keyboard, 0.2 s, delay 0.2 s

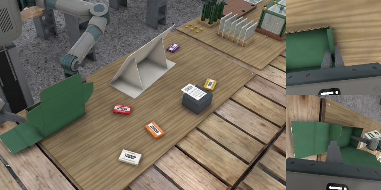R -536 978 883, 45 76 46, 54 -64 54, 0. L -333 1062 1072, -3 100 -5, 70 6 71, 9. Base. Camera 1083, 1 68 73, 100 -2 0

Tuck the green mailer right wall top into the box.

R> a14 f5 s13 L> x9
